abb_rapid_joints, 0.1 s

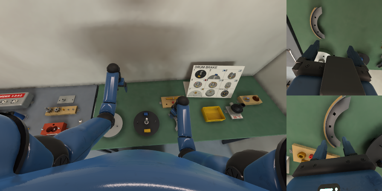R joints 2 2 95 0 -97 -41, 449 -225 919, 0 0 -100, -64 77 0, 50. L joints 1 26 84 0 -110 -1, 585 222 1041, 0 0 -100, 0 -100 0, 94. Torso joints 836. Base. Camera 99 4 1747, 53 3 -85, 6 -100 0
T_ROB_R: MoveAbsJ [1.5,2.0,95.3,0.2,-97.4,-41.0], vmax, fine, tool0;
T_ROB_R: g_MoveTo 50.2;
T_ROB_L: MoveAbsJ [0.7,26.3,83.7,0.0,-110.0,-0.7], vmax, fine, tool0;
T_ROB_L: g_MoveTo 94.0;
Set_torso [835.5];
Set_base [0.0,0.0,0.0];

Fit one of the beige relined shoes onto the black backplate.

T_ROB_R: MoveAbsJ [2.3,2.1,95.8,0.2,-98.0,-48.3], vmax, fine, tool0;
